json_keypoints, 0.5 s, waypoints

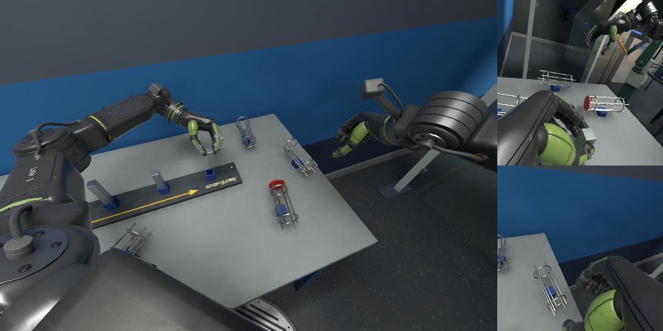R 519 -28 1051, 0 43 -90, 100 1 1, 50, tips 15 14 124, 21 80 126, 4 79 125, -12 80 121, -28 82 109. L 425 303 984, -60 -58 -55, -67 74 -6, 15, tips 16 -29 124, 21 -60 125, 4 -59 125, -12 -52 121, -28 -56 109. Base. Camera 95 33 1386, 60 27 -75, 40 -91 0
{"right": {"points": [518.7, -78.8, 1159.5, 483.9, -28.1, 1050.6, 554.0, -27.0, 1051.3], "thumb": [15.1, 14.3, 124.4], "index": [20.7, 79.6, 125.6], "middle": [4.1, 79.1, 125.2], "ring": [-12.2, 80.0, 121.4], "little": [-27.6, 82.0, 109.0]}, "left": {"points": [496.6, 373.4, 1050.3, 413.1, 316.5, 983.3, 436.6, 290.2, 985.5], "thumb": [16.3, -29.1, 124.4], "index": [20.7, -59.9, 125.5], "middle": [4.4, -58.9, 125.1], "ring": [-12.5, -52.3, 120.9], "little": [-27.8, -55.7, 109.5]}, "base": [0.0, 0.0, 0.000]}

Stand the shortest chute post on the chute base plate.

{"right": {"points": [518.7, -79.7, 1159.3, 483.4, -29.1, 1050.5, 553.9, -27.8, 1051.1], "thumb": [15.0, 13.4, 124.5], "middle": [4.1, 79.9, 125.9], "ring": [-12.2, 80.2, 121.4], "little": [-27.6, 82.1, 108.9]}, "left": {"points": [499.5, 389.8, 1021.0, 418.9, 322.2, 962.3, 433.6, 307.6, 962.5], "thumb": [16.4, -41.3, 121.3], "index": [20.5, -53.4, 123.7], "middle": [4.0, -54.5, 123.5], "ring": [-12.5, -52.6, 120.9], "little": [-27.7, -56.1, 109.5]}, "base": [-0.1, 0.0, 0.000]}
